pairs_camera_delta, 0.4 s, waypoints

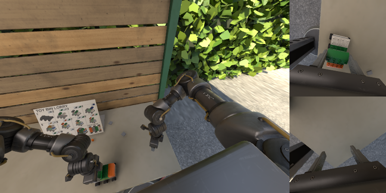R 64 306 639, 0 72 70, 27 -67 69, 78. L -265 432 552, 0 72 69, -22 -68 70, 63. Base. Camera 815, 0 -72 -70

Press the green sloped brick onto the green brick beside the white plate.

R: position x=+0 y=+0 z=+0 | L: position x=-3 y=+2 z=+4 rotation rx=+0.0 ry=-0.1 rz=-0.1 grip=-11 | base forward=+0 left=+0 turn_left=+0.0
